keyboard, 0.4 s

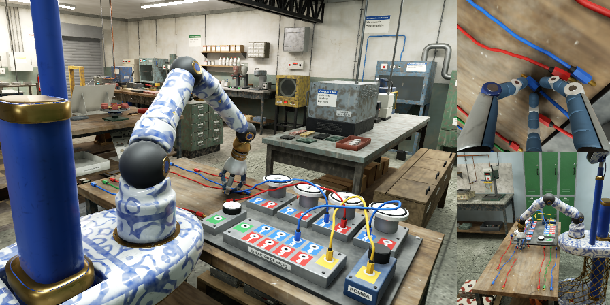R 14 478 1198, -21 96 19, 72 28 -64, 25, tips 0 -20 146, 18 10 146, -18 10 147. Base. Camera 1363, 1 26 96, 100 -3 0

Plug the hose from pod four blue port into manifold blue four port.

> a2 f5 w1
